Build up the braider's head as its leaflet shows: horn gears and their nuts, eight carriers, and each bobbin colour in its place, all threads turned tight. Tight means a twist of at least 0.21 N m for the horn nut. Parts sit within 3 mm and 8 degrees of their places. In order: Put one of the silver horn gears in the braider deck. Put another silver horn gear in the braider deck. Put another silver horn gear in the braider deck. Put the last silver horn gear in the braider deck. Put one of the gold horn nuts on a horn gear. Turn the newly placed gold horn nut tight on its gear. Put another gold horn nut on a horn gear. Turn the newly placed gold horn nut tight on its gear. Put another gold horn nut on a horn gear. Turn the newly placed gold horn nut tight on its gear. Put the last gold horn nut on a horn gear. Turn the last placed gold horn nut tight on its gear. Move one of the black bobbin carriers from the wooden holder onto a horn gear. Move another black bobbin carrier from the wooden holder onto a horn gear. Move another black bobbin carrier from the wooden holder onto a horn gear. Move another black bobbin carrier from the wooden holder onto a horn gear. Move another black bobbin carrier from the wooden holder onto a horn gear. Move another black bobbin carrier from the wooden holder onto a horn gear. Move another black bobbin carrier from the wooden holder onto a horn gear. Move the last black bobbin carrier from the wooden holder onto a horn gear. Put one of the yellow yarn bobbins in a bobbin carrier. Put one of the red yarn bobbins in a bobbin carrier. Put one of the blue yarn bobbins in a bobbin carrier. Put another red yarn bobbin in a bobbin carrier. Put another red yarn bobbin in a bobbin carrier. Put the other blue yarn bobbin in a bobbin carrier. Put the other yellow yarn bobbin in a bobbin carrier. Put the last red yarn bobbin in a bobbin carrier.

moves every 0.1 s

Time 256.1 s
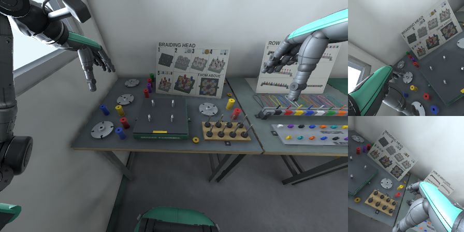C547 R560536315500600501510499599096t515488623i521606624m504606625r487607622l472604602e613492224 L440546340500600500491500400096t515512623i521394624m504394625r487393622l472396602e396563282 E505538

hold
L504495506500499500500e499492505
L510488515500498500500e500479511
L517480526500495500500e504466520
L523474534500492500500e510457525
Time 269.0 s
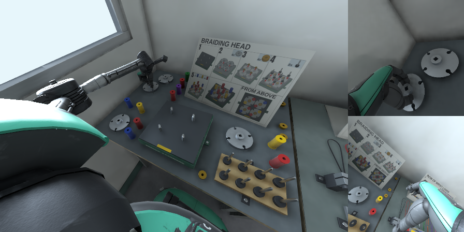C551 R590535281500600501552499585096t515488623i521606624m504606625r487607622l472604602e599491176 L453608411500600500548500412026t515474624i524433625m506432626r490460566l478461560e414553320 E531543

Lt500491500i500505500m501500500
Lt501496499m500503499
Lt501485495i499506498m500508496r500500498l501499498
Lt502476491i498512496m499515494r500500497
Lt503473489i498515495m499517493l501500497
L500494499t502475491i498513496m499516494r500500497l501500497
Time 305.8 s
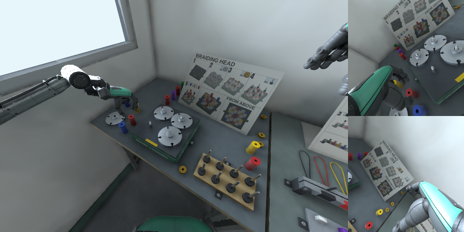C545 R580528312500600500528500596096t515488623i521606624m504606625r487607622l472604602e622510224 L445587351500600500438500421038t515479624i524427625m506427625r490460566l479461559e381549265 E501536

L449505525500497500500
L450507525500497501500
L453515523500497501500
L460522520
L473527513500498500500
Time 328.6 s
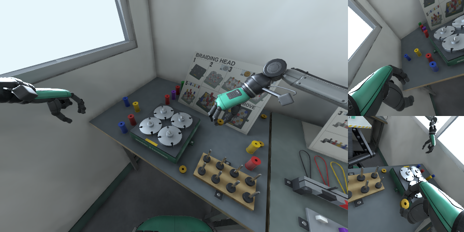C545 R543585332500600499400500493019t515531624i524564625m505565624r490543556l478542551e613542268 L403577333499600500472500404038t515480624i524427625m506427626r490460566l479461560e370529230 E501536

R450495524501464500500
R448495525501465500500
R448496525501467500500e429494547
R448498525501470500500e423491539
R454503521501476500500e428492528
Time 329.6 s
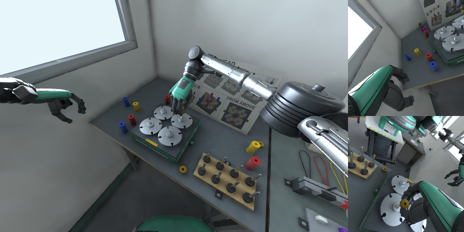C545 R508587349500600499433499426019t515531624i524564625m505565624r490543556l478542551e563541299 L403577334500600500472500404038t515480624i524427625m506427626r490460566l479461560e370529230 E501536

hold
R500501499
R501504498
R501508498
R501511499
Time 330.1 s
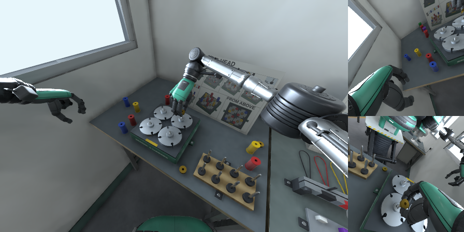C545 R508589348500600500433500426019t515531624i524564625m505565624r490543556l478542551e564542299 L403577334500600500472500404038t515480624i524427625m506427626r490460566l479461560e370529230 E501536

R500509500
R500506500
R500506500
R500507500
hold
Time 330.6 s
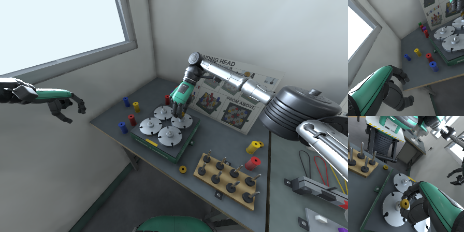C545 R508592349500600500433500426018t514531624i524564625m505565624r490543556l478542551e564544299 L403577334500600500472500404038t515480624i524427625m506427626r490460566l479461560e370529231 E501536

Rt504523491i497487495m500488495
R501505500
Rt504525491m500487495
Rt504526490
R500496500t502519494i499491497m501492497
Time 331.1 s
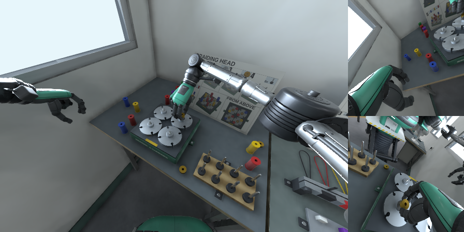C545 R508593348500600500433500426019t516530624i523564624m505564624r490543556l478542551e564545298 L403577333500600500472500404038t515480624i524427625m506427626r490460566l479461560e370529230 E501536

R500488500t501517494
R500486500
R500491500
hold
hold
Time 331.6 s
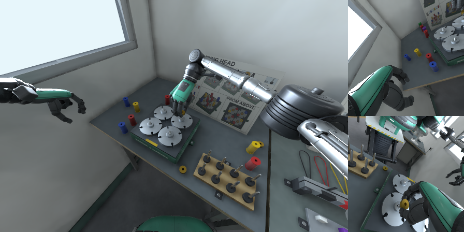C545 R508589348500600500433500426019t516530624i524564624m507564624r490543556l478542551e564543299 L403577334500600500472500404038t515480624i524427625m506427626r490460566l479461560e370529230 E501536

hold
R500502499
R499504498
R500505498
R500506499
R500507500
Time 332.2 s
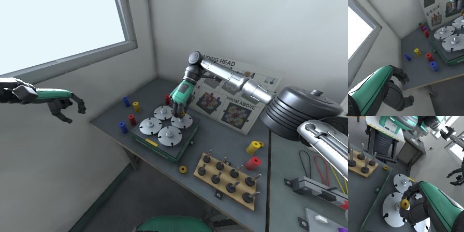C545 R508591348500600500433500426019t516530624i524564624m507564624r490543556l478542551e564544298 L403577334500600500472500404038t515480624i524427625m506427626r490460566l479461560e370529230 E501536

R500507500
R500504500
hold
hold
R500503499
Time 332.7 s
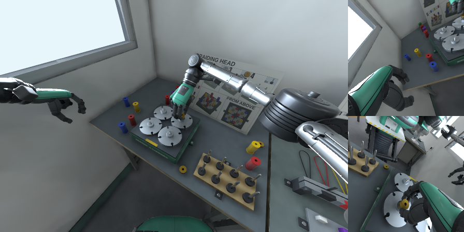C545 R508593348500600500433500426019t515530624i524563624m507564624r490543556l478542551e564545298 L403577334500600500472500404038t515480624i524427625m506427626r490460566l479461560e370529230 E501536

R500505499500504500500
R500505500500522499500e526504495
R501502500500541499500t501522493m499491497e548506488
R502502499500553500500t501524491i498490497m499490496
R502502499500557501500t502527490i498488496m499489495
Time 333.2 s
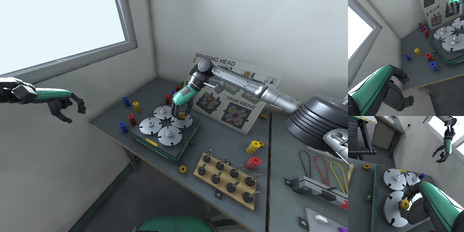C545 R508594348501600500404501473019t514530623i524563624m506564624r490543556l478542551e579547294 L403577333500600500472500404038t515480624i524427625m506427626r490460566l479461560e370529231 E501536

R502502499500557501500m500488495e550497477
R502501499500556500500
R502501499500553500500
R502501498500550501500
R502501498500548501500
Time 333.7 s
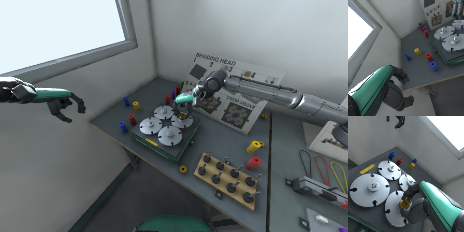C545 R509594348500600500420500559018t513531623i524563624m507566624r490543556l478542551e597543285 L403577333500600500472500404038t515480624i524427625m506427626r490460566l479461560e370529230 E501536

R502501498500549500500
R502501498500550499500t506524491i497487496m499485494
R502501498500553499500
R502501498500556499500
R501501498500557499500
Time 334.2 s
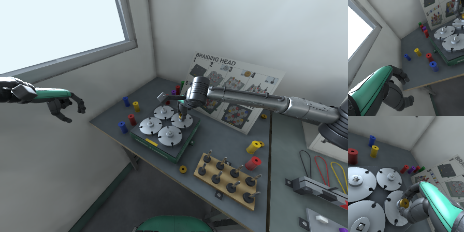C545 R508594347499600500496500600019t517532623i524565625m507565624r490543556l478542551e592543288 L403577333500600500472500404038t515480624i524427625m506427626r490460566l479461560e370529230 E501536

R501501498500557499500
R501501498499557499500e452507519
R501501498499557499500t500524491i497485495m499487495e449500517
R500501497499557498500e449486515
R500501497499549498500e456479511
